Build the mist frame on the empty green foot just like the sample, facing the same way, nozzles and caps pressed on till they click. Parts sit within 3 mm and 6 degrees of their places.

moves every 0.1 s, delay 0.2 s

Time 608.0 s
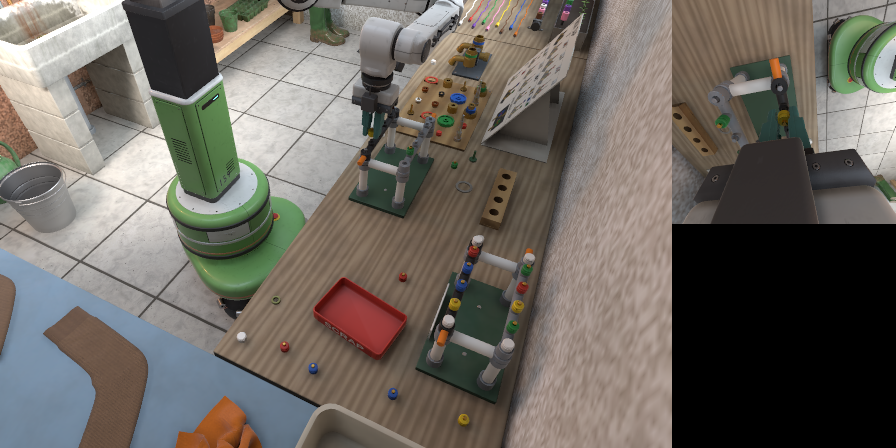C548 R523665473499600500410499544017e567613543

R500508500
R500510500
R500514500
R500516500
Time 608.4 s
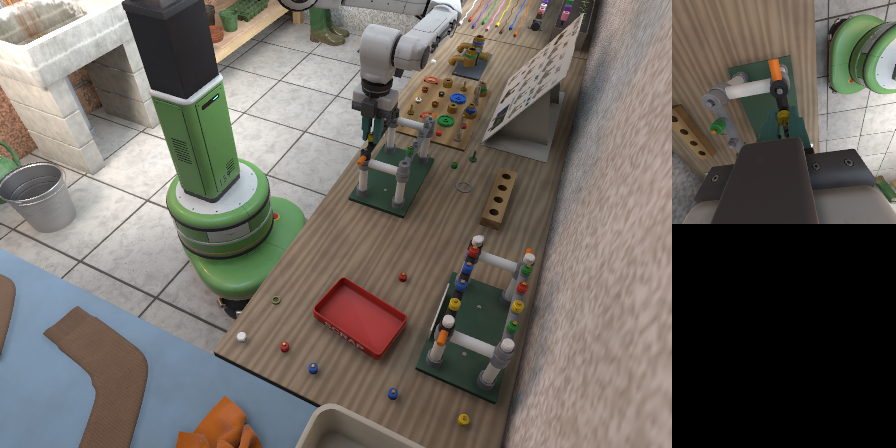C548 R523669473499600500410500544017e567615543

R500512500
hold
R500505500
R500500500
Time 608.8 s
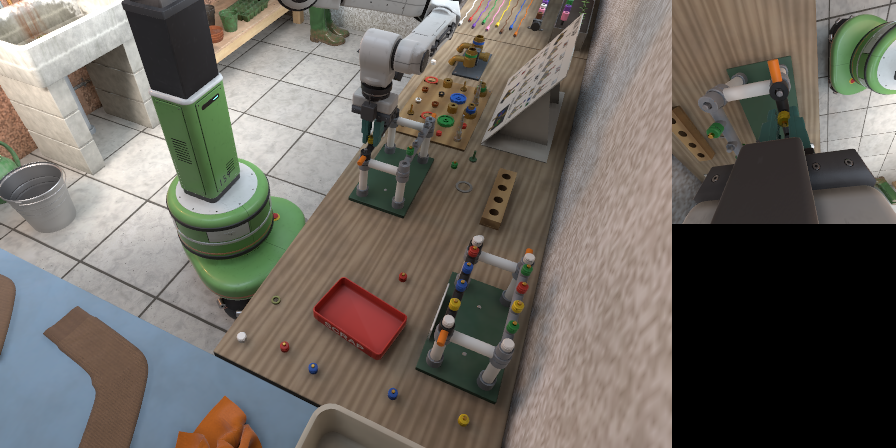C548 R523671473499600499410500544017e567616544

R500497500
R499495500
R499495500
R500497500
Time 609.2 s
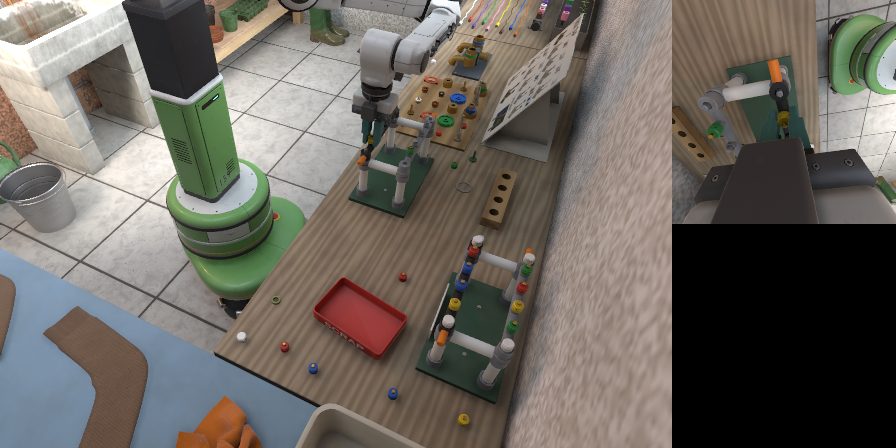C548 R523671473499600500410499544017e567616544

hold
hold
hold
R500503500
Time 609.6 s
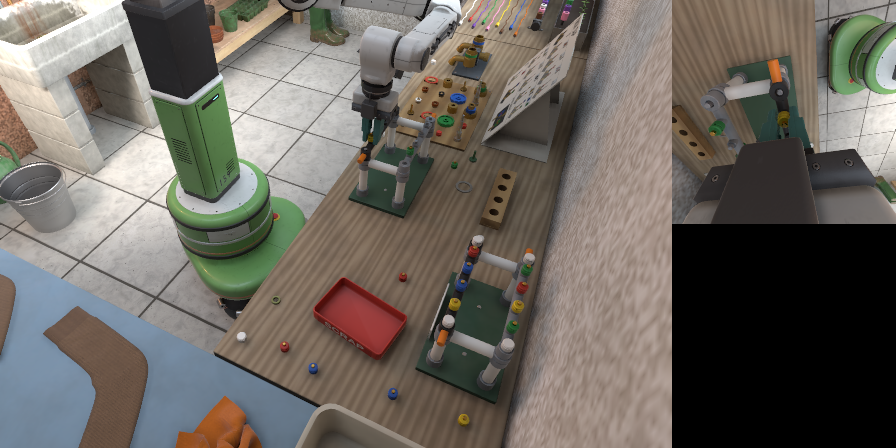C548 R523669473499600500410499544017e567615543

R500507500
hold
hold
R500501500500500500522
hold
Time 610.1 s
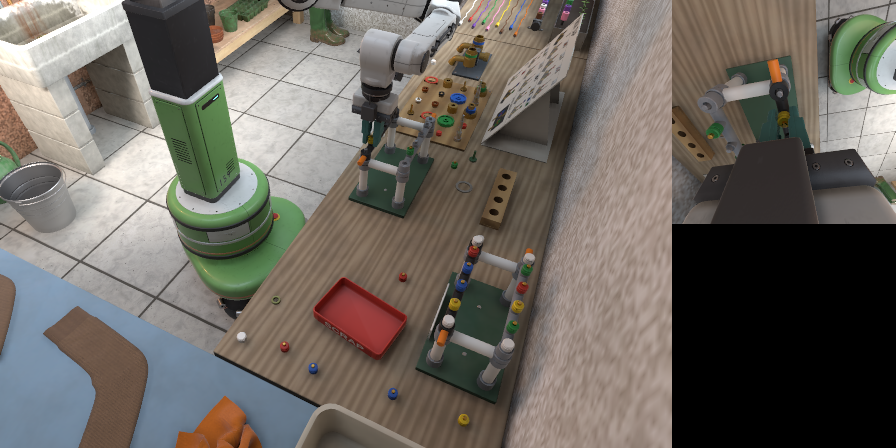C548 R523671473499600500410500544017e567616543

hold
hold
hold
R499500500
R499499500
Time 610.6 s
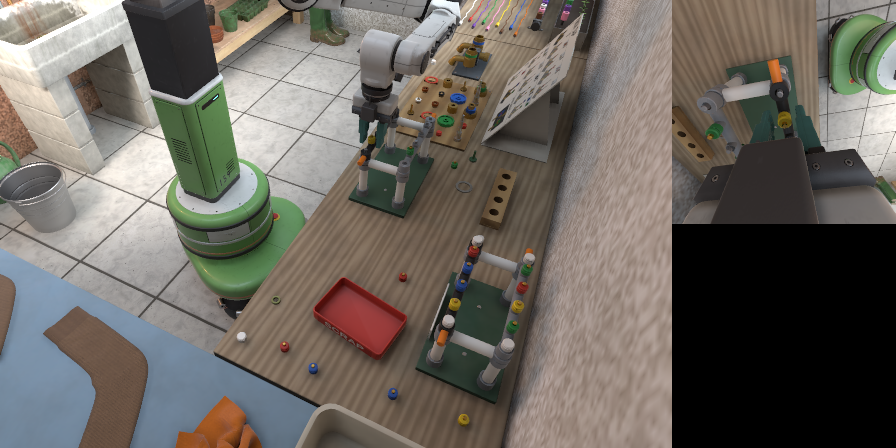C548 R523671473499600500410499544037e566616544

R500493500
R500485500e503488498
R502472501
R506463503500499500500
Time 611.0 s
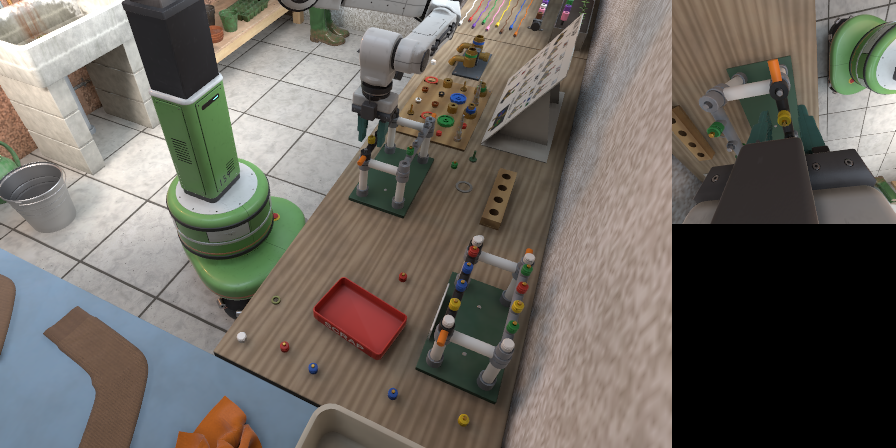C548 R523668473499600500410500544039e567614543

R520462507500497500500
R534469512500496500500
R544485516500495500500
R549500518500494500500e487507539
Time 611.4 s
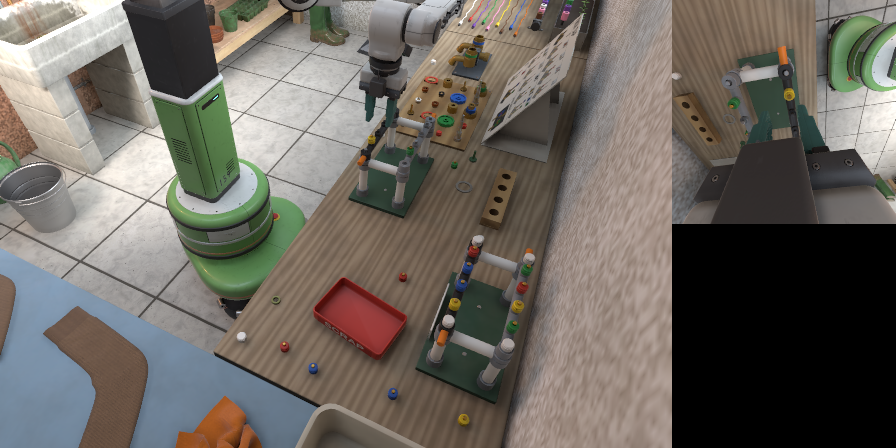C548 R529655475499600499409500541039e568607546

R551509519500494500500
R552511519500494499500
R551513519501494499500
R550515518501494499500
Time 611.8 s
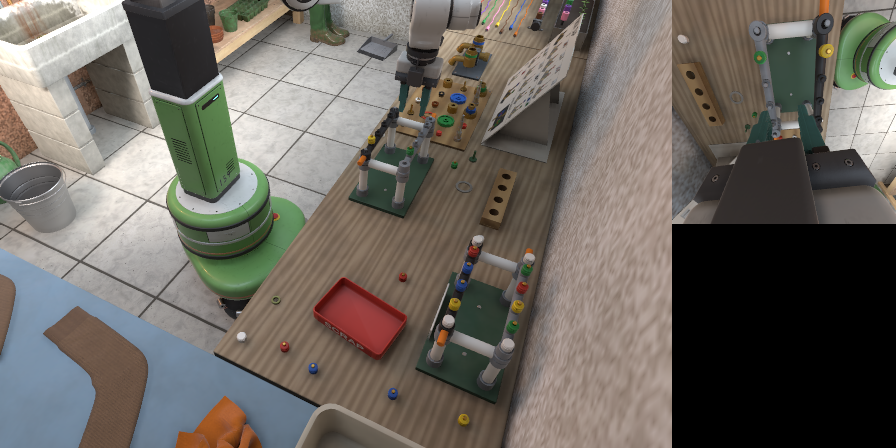C548 R550655483499600499406499534039e563608562

R548520517500494499500
R546525516500494499500
R541533515500495500500e494512507
R535540512500496500500
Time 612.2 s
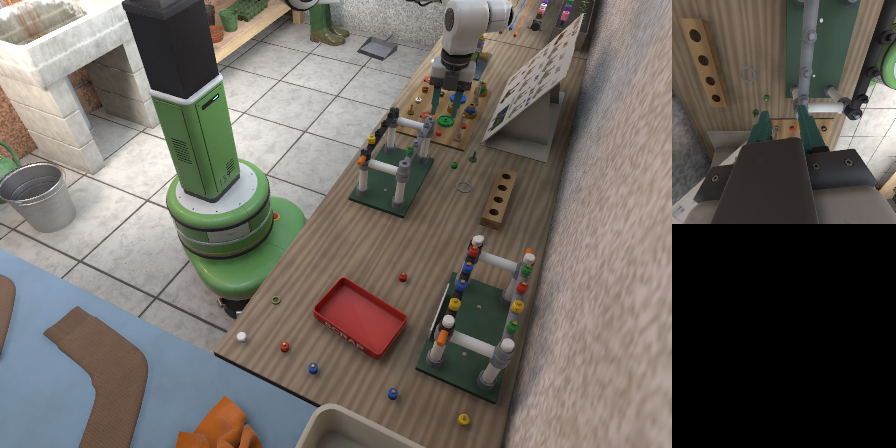C548 R571662491500600500403500525039e558611571

R526546510500497499500
R518550506500498499500
R510550503e492531496
R504546501500499499500
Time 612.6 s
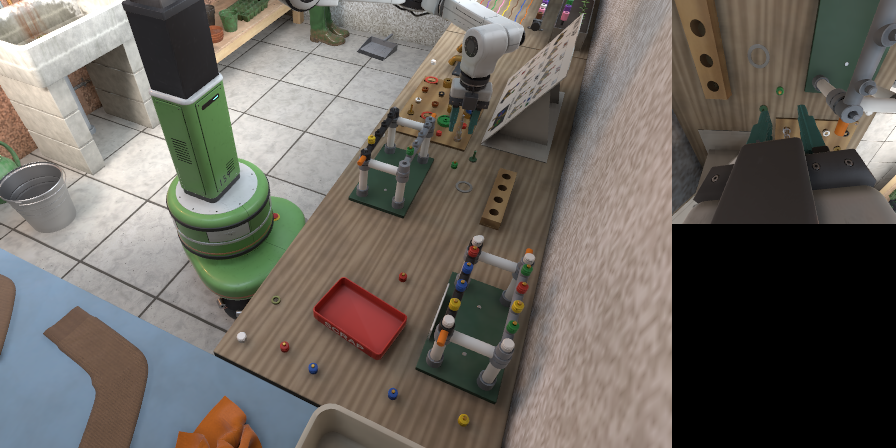C548 R585680496499600500402499520039e556618573

R501532500
R500519500
R500508499
R499503500
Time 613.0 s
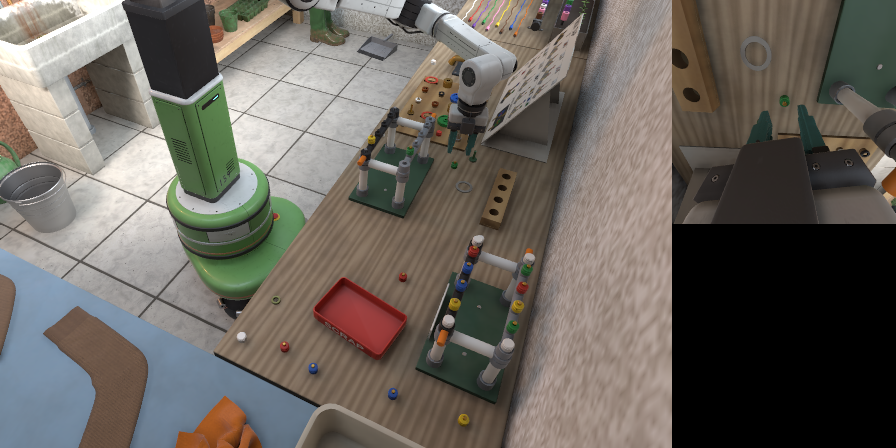C548 R587697496500600500402500519039e553629571

hold
R500500500
hold
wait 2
R499505500
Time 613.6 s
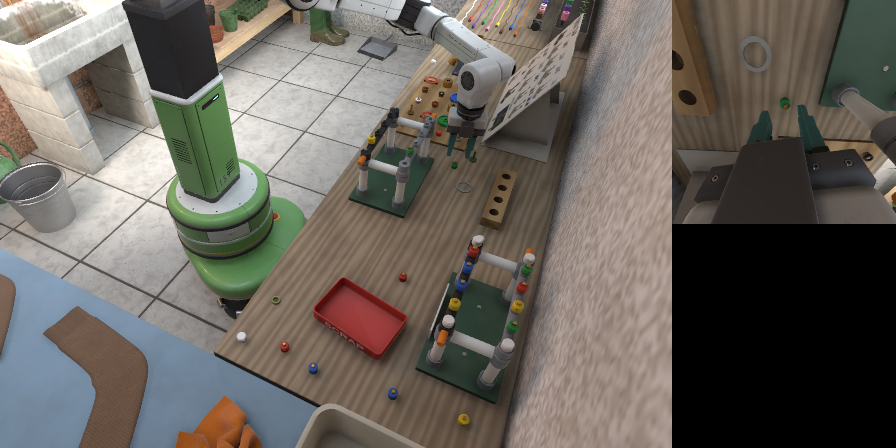C548 R587699496500600500402500519039e552630571

R499512501
R499519501
R499522500
R500519499
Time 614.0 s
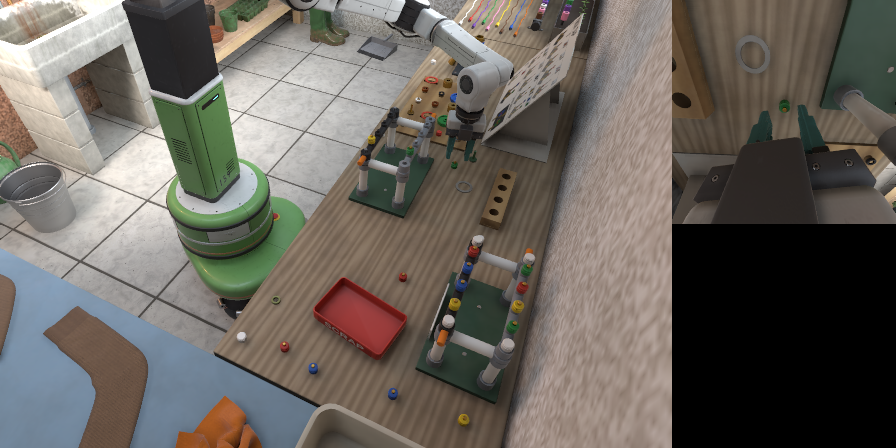C548 R587702497500600500402500519039e552632571

R500513500
R500507500
R500503500
hold
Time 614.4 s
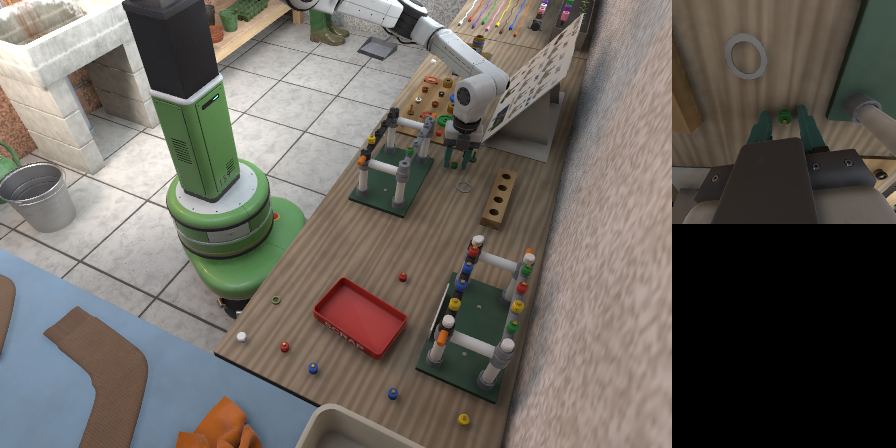C548 R586709496500600500402500519039e550636569

hold
hold
R500499500500500500461
hold
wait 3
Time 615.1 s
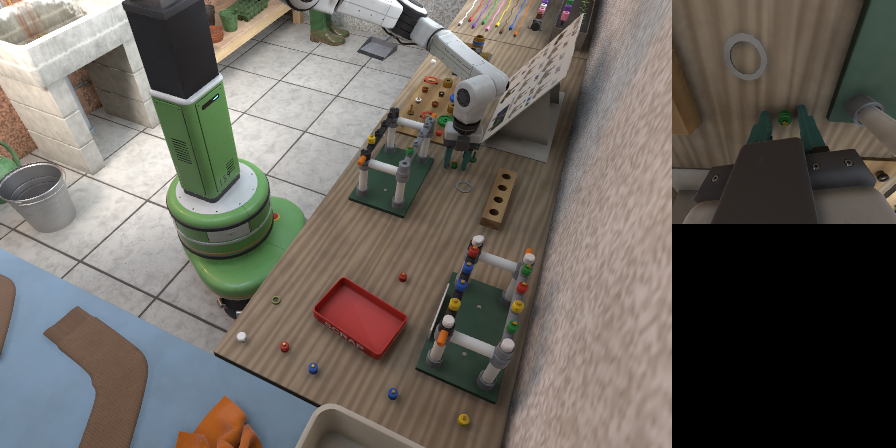C548 R587710496500600500402500519039e550636569

hold
hold
hold
R500497500
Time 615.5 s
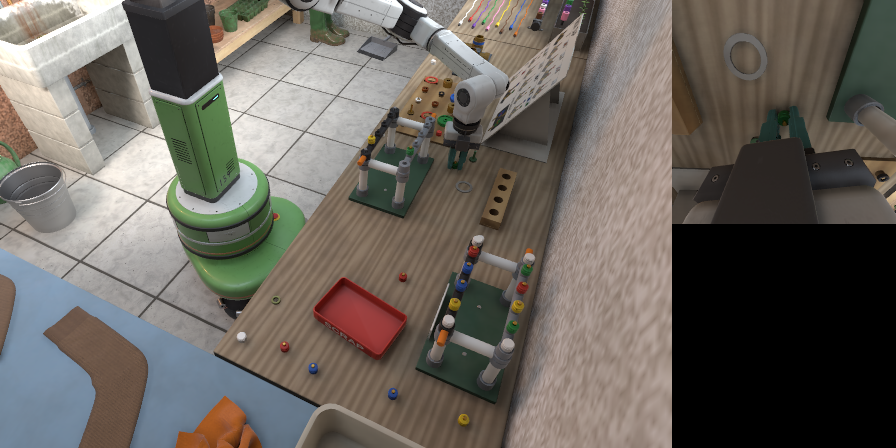C548 R587710496500600500402500519017e550636569

R500490500
R500478500e504487504
R499465500e506481506
R498455500e507477507
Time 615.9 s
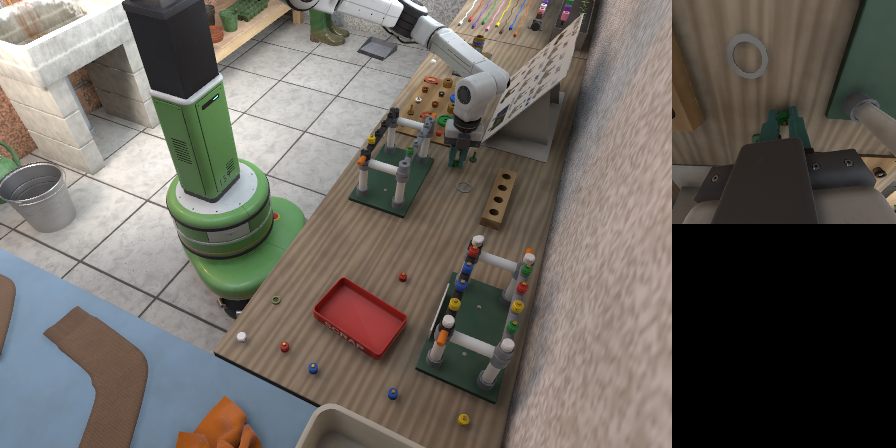C548 R587707496500600500402500519017e550635569

R497448500500501500500e507475506
R492446499500503501500e507473506
R484447497500505501500e506474505
R475452495500507500500e505476503
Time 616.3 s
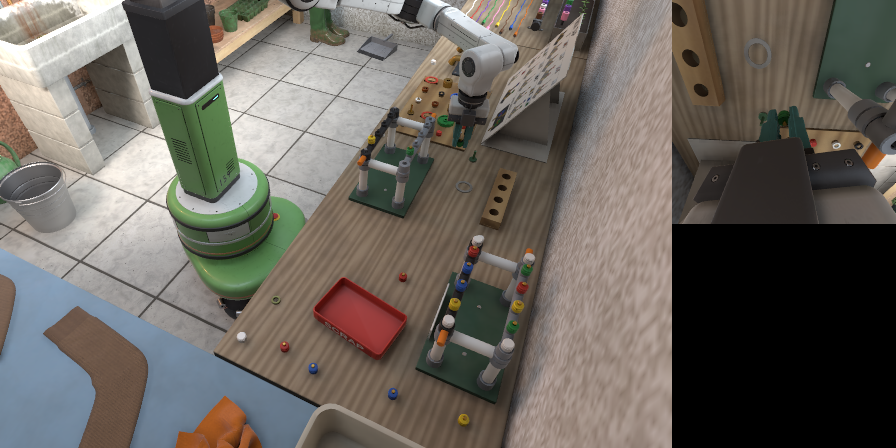C548 R586687496501600500402501520017e553626572

R467457494500509500500
R461466493500511501500
R459474493500512501500
R465482493500510500500
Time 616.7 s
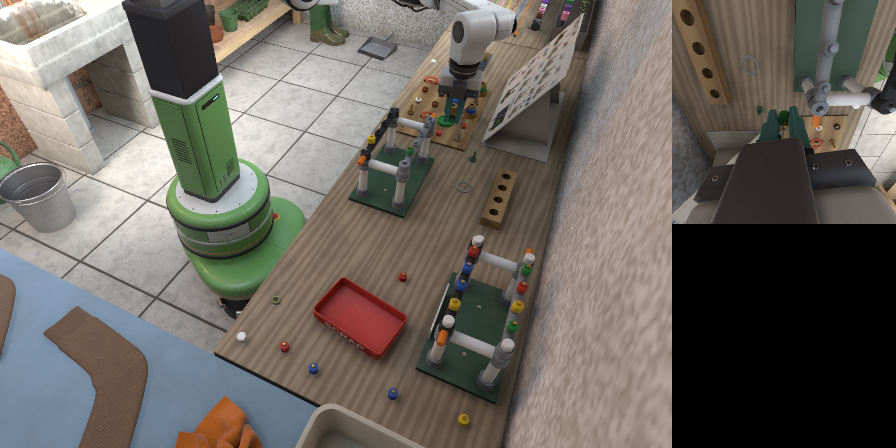C548 R574667494501600500405501531017e555616574

R476490495500506500500
R487496497500504501500
R494499499
hold
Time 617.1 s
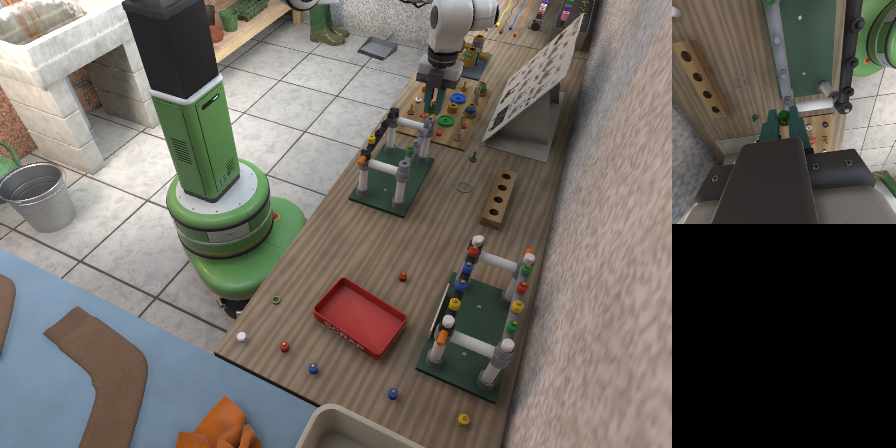C548 R561661492501600500409501542017e556613573

hold
hold
hold
R500499500
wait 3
R499505500
R499511501
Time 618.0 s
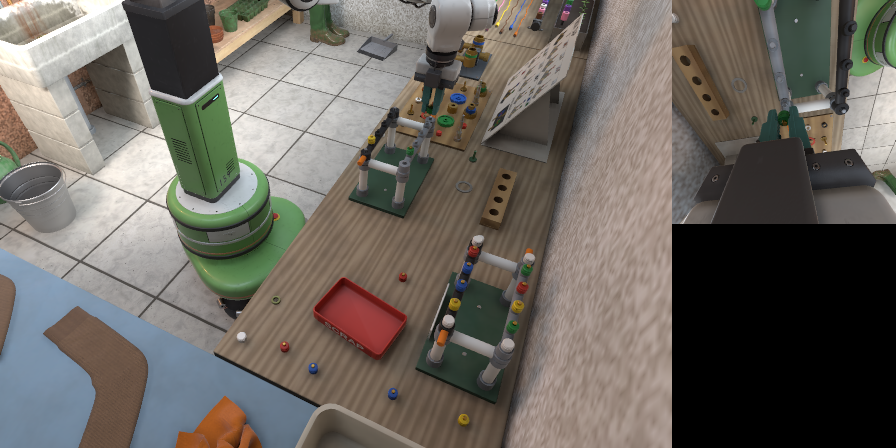C548 R560661491500600500410500543017e556613573

R499514501
R499514500
R500512500
R500509500
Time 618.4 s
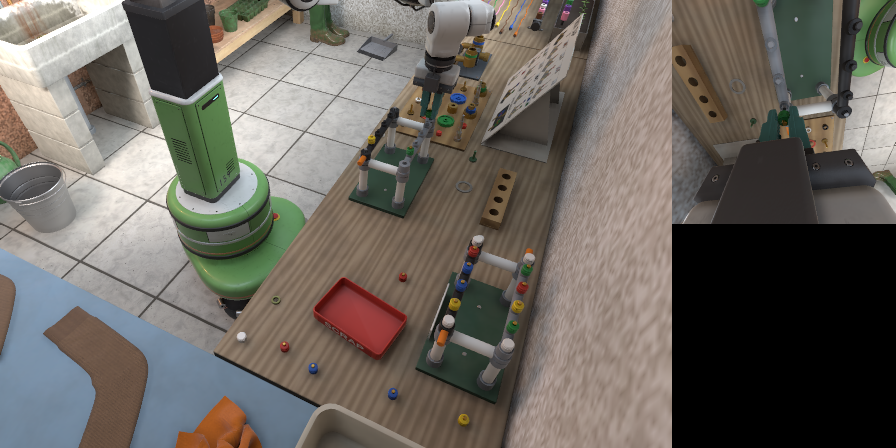C548 R560664492500600500410500543017e556615574

R499509500e500500499
R500510500e499503500
R500512500e498506500
R500515500
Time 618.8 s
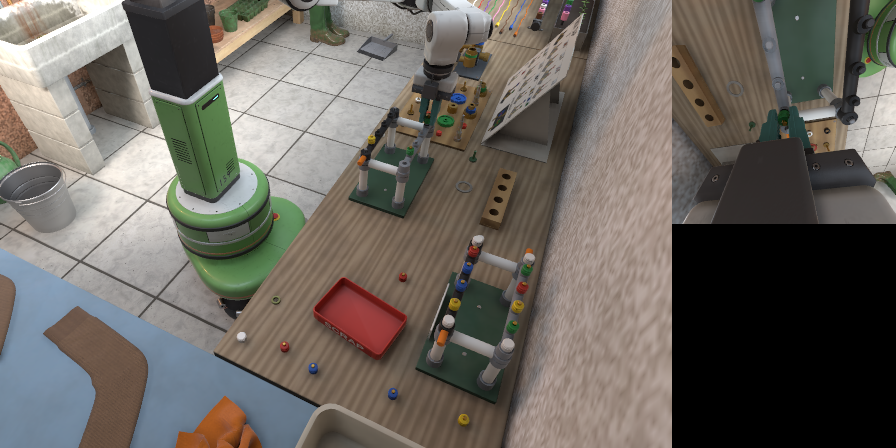C548 R560668492500600500410500543017e555617574

R500514500
R500510500
R500505500
R500501500
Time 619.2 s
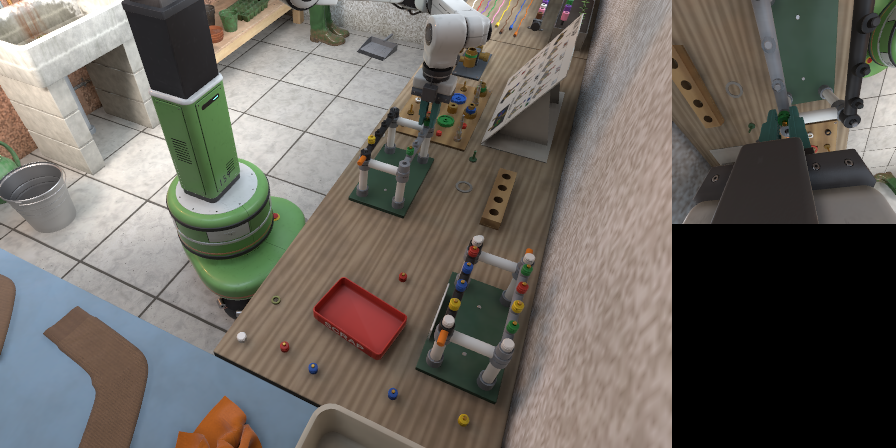C548 R560670492500600500410500543017e555618574

R500498500
R500496500
hold
hold
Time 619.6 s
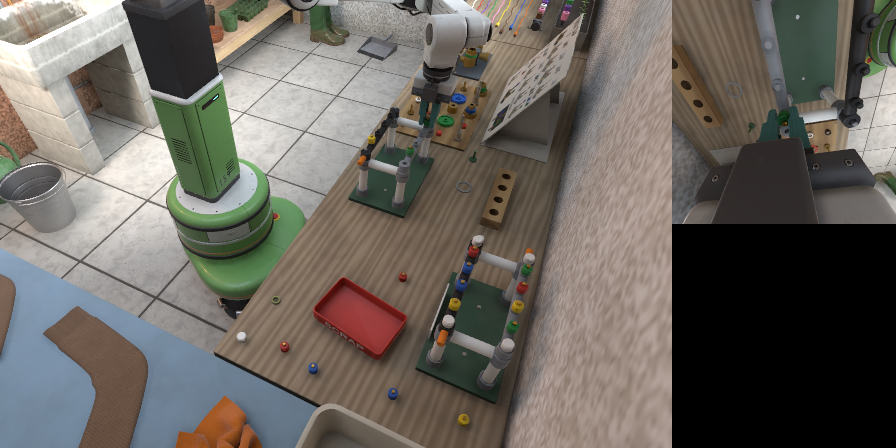C548 R560670492500600500410500543017e555618574

hold
R499499500
hold
R500499500
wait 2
R500502500
R500504500
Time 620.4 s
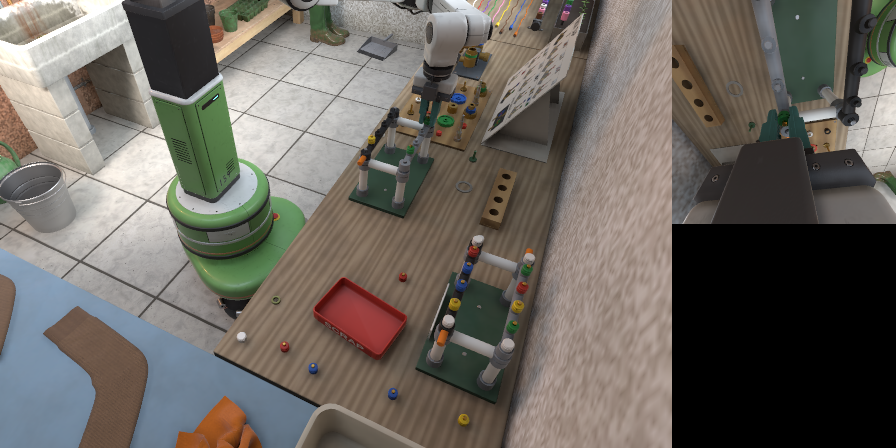C548 R560669492500600500410500543017e555617574

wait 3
R499500500500500500522
hold
hold
R500500500
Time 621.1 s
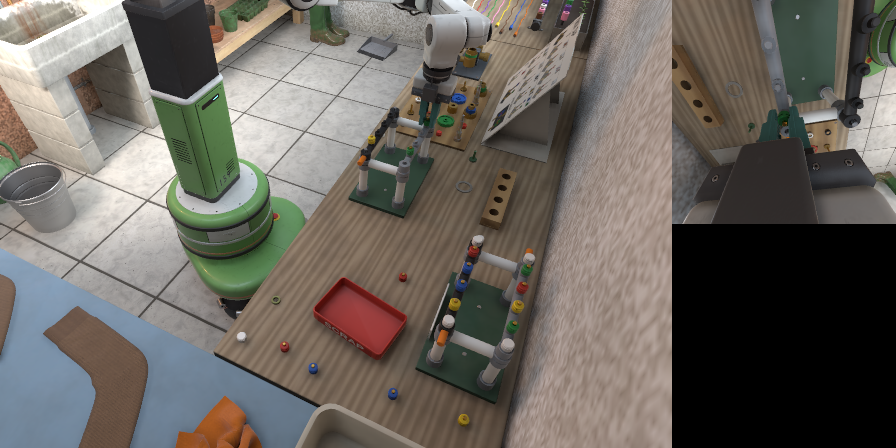C548 R560670492500600500410500543017e555618574

hold
hold
hold
hold
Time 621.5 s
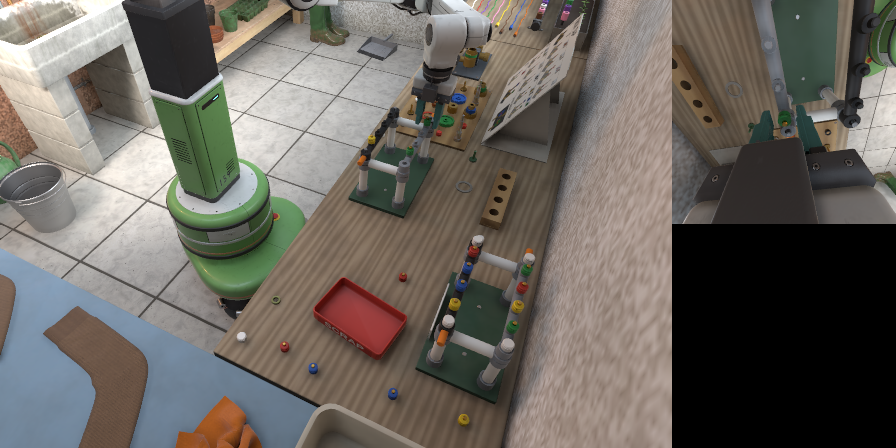C548 R560670492500600500410500543038e555618574

R500496500
R500490500
R499480498
R498469494
R496469481
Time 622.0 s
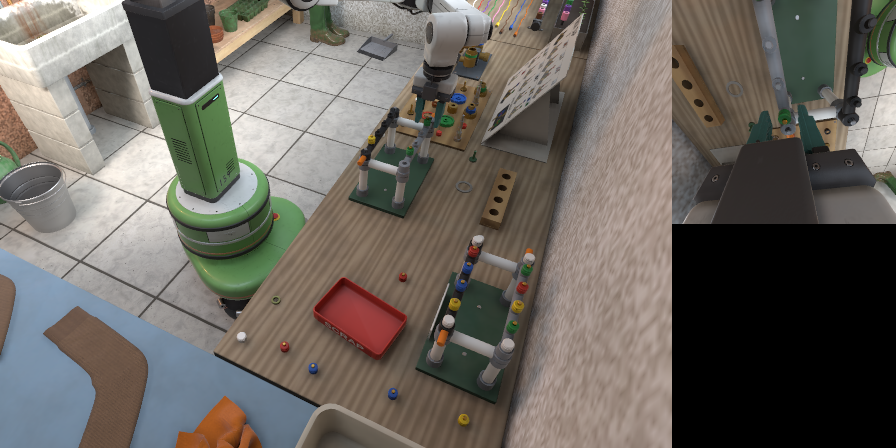C548 R560668492500600500410500543039e555617574

R492479464e521485462
R489492451e523491449
R489499447e520496445
R489503446
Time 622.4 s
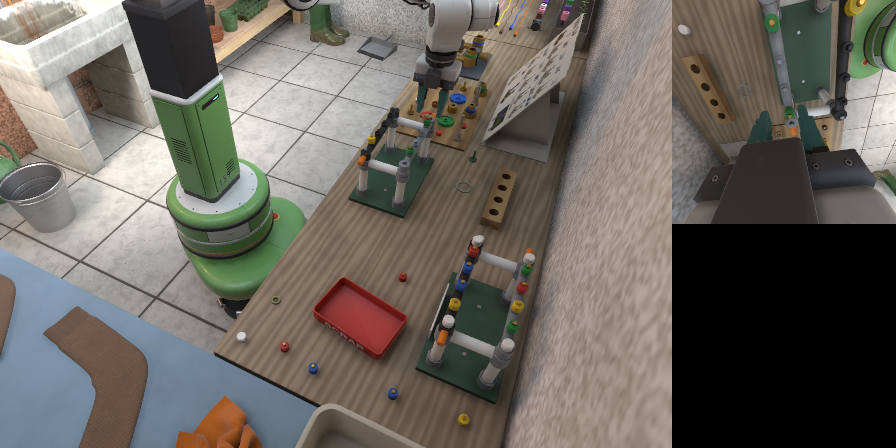C548 R558657483500600500410500543039e561611565

R488505446
R488505446
R488505447
R488505447e500498445
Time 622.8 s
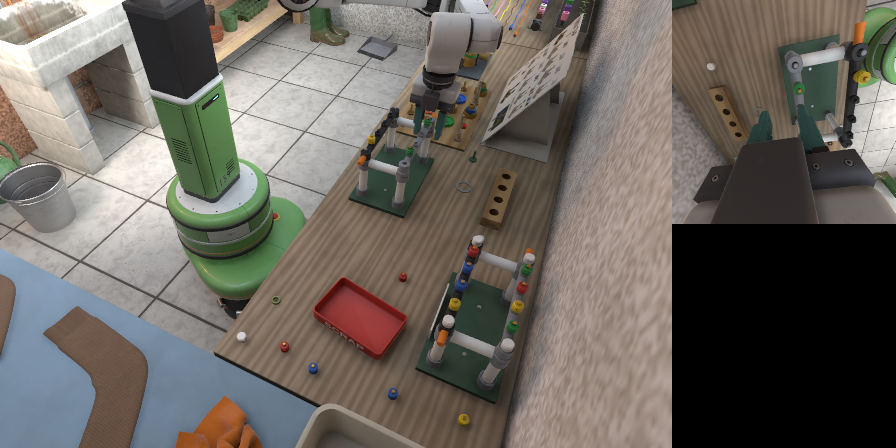C548 R554658460500600500410500543039e568610541

R489505447e497496446
R489504446e493497445
R488505446e490500448
R488509448e487501450
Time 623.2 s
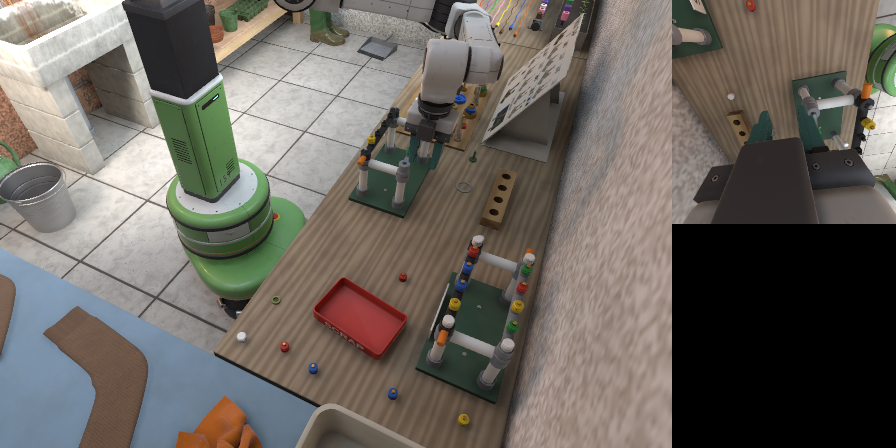C548 R549660438500600500410500543039e569610517

R489515450
R490523453
R491532458
R493541466
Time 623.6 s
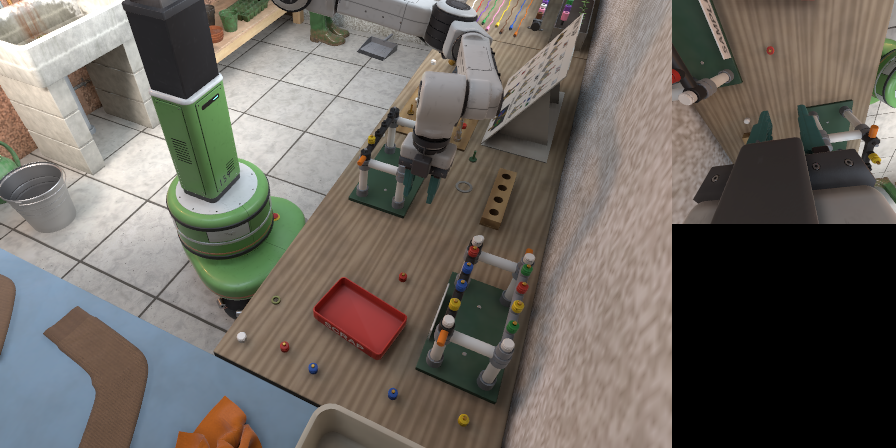C548 R544664415500600500410499543039e563611495

R495548476e483520478
R498550485e486520486
R500548493
R500539498
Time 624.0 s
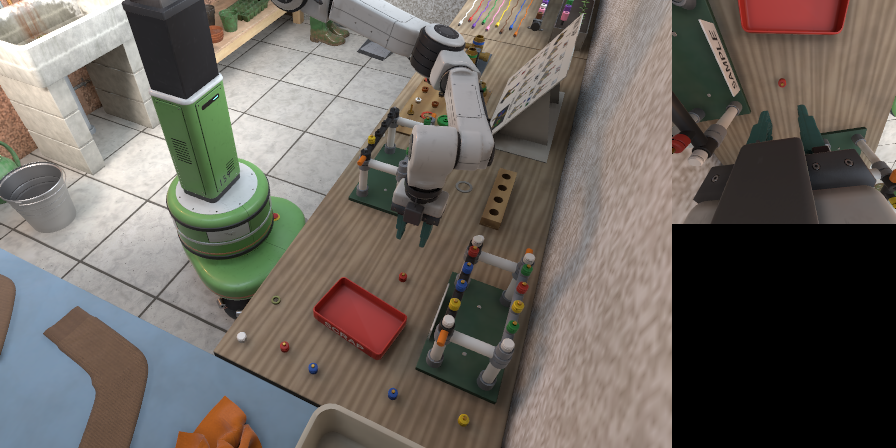C548 R541681400500600500410499543039e555618481

R500525500
R500513500
hold
R500501500
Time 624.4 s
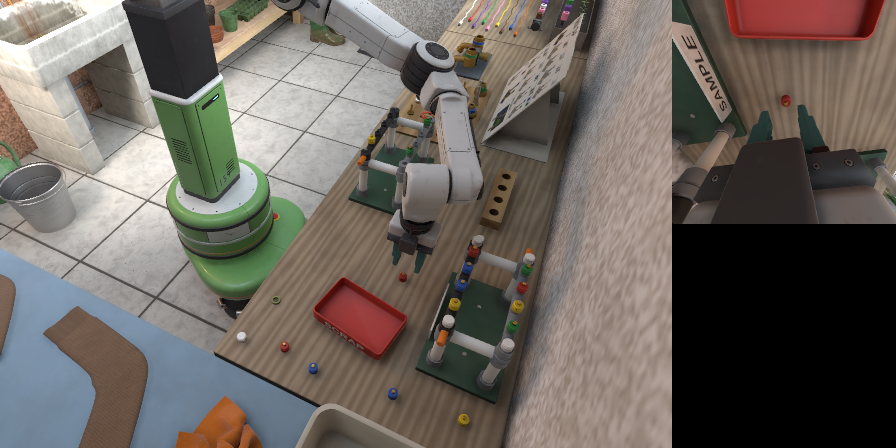C548 R540697398500600500410500543039e551626479

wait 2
R500500501
hold
R500500500
hold
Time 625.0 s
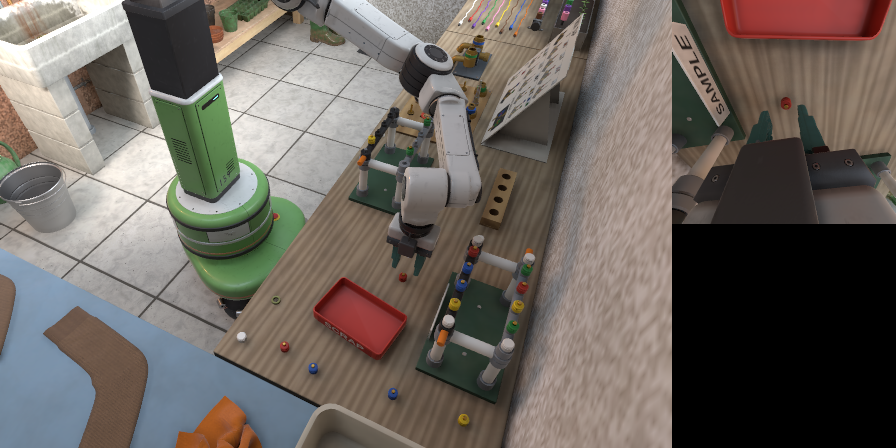C548 R540698398500600500410500543039e551627479

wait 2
R499505501
R498511501
R498518501
R498522500
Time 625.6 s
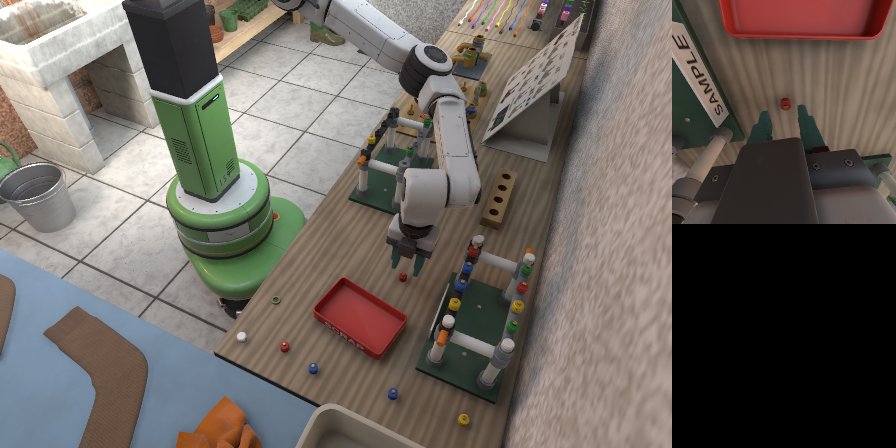C548 R540701398500600500410500543039e550628479

R499520500
R500514500
R500507500
R500503500
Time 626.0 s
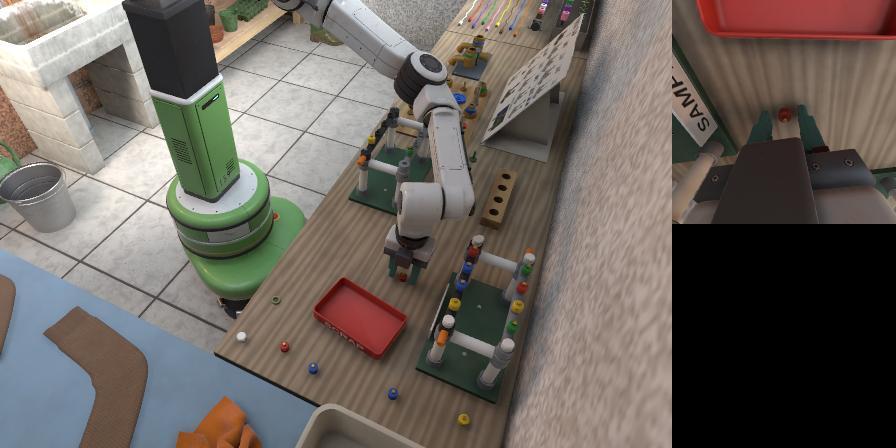C548 R540708398500600500410500543039e548632479

hold
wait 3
R500499500500500500461
hold
hold
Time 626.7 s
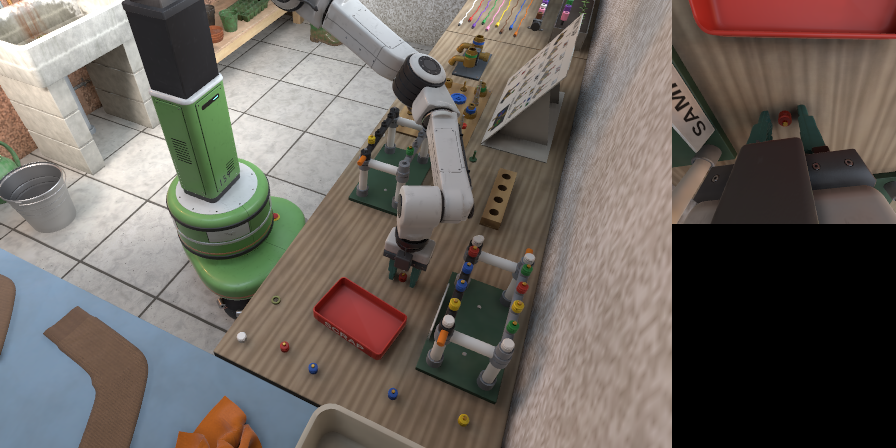C548 R540710398500600500410500543039e547633479

hold
hold
hold
hold
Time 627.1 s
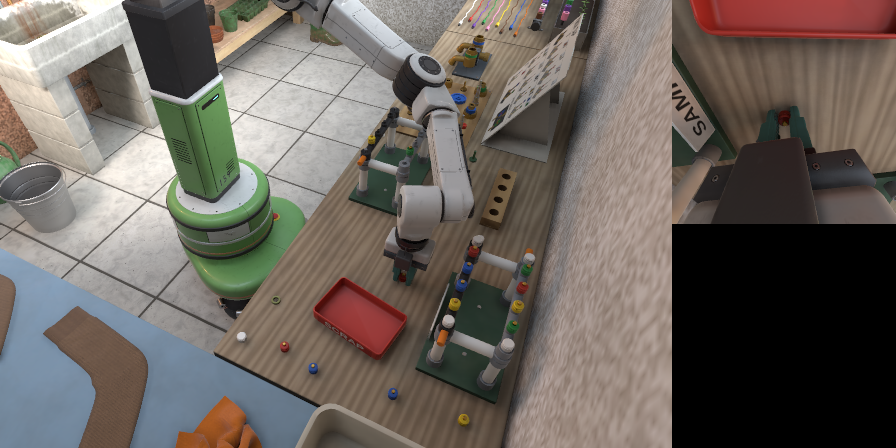C548 R540710398500600500410500543017e548633479

hold
R499499500
R499494500
R500486500e505490500
R501472502
R502461506
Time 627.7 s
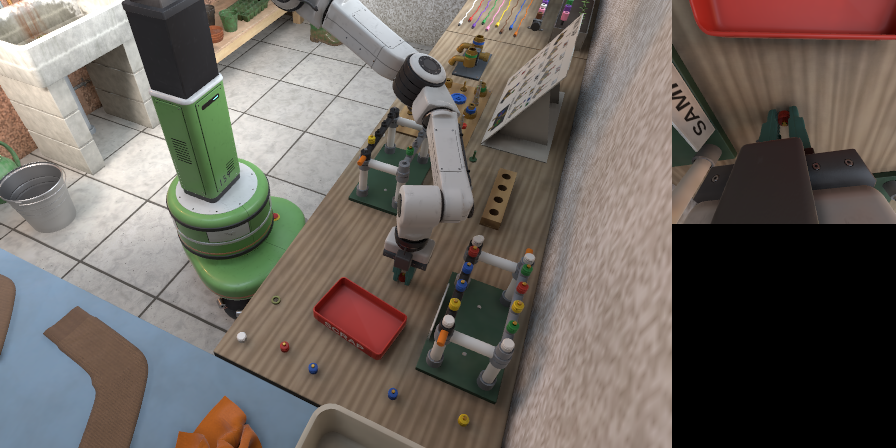C548 R540708398500600500410500543017e548631479

R503454513
R503452519
R505454528e521478525
R507459535e522479532
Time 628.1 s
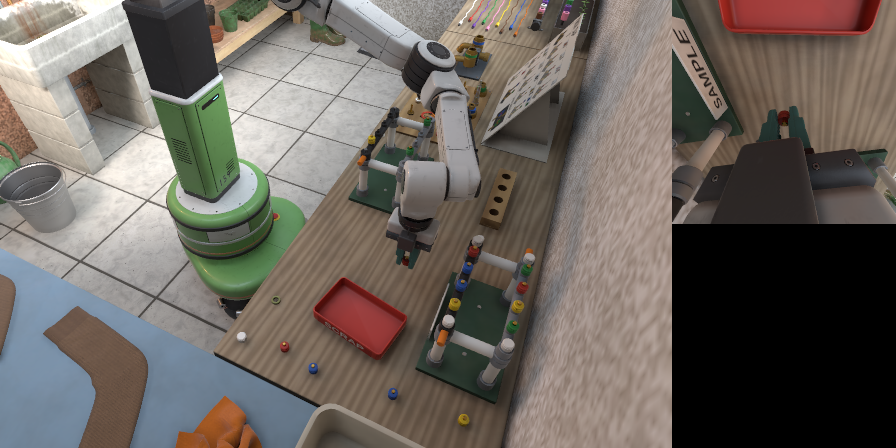C548 R540694401500600499410500543017e553625482

R508466542e520486537
R508472546e518489542
R509477549e516490545
R510479550
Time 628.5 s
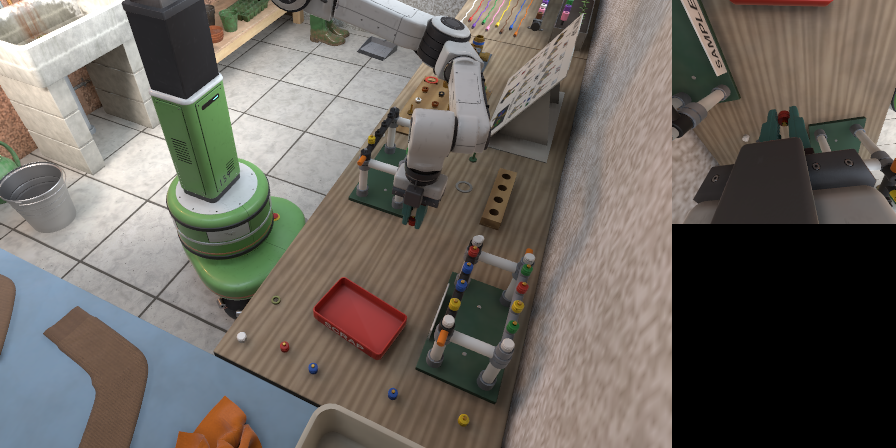C548 R543677415500600499410501543017e562617496

R510480550
R510479550
R509480550e505490549
R509479550
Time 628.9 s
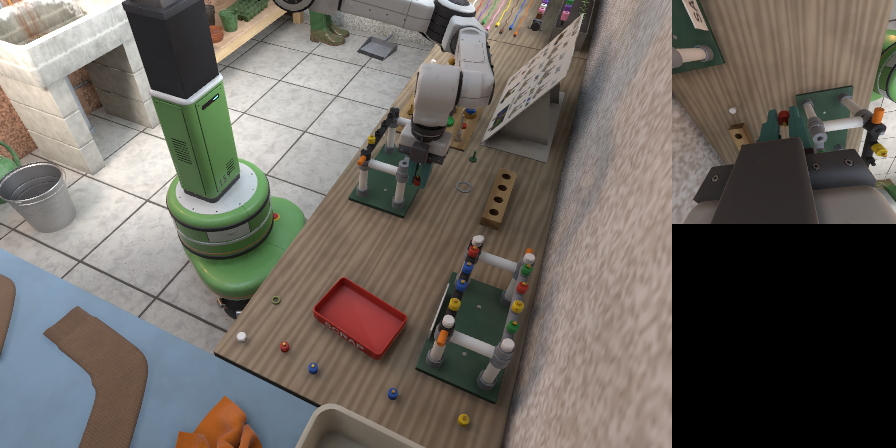C548 R547667436500600499410501543017e568614516

R510479550
R510480550
R510481550e492488551
R510485549e490481552
